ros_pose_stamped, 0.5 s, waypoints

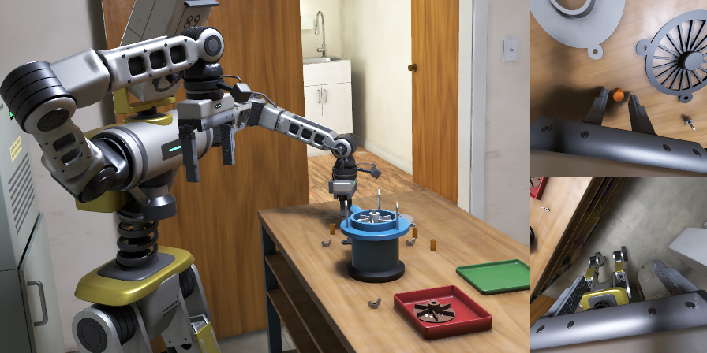R 296 -171 1224, 0 0 -100, 0 -100 0, 110. L 267 559 889, 0 0 -100, 16 -99 0, 34. Base. Camera 910 -1142 1497, -45 86 -25, 89 45 -6
right_pose: {position: {x: 0.2957, y: -0.1708, z: 1.2238}, orientation: {x: -1.000, y: 0.000, z: 0.000, w: 0.000}}
right_gripper: {position: 0.1100}
left_pose: {position: {x: 0.2670, y: 0.5588, z: 0.8890}, orientation: {x: -0.997, y: -0.081, z: 0.000, w: 0.001}}
left_gripper: {position: 0.0344}
base: {forward: 0.0000, left: 0.0000, turn_left: 0.000}

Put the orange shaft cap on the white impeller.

left_pose: {position: {x: 0.2674, y: 0.5590, z: 0.8745}, orientation: {x: -0.996, y: -0.085, z: 0.000, w: 0.001}}
left_gripper: {position: 0.0004}
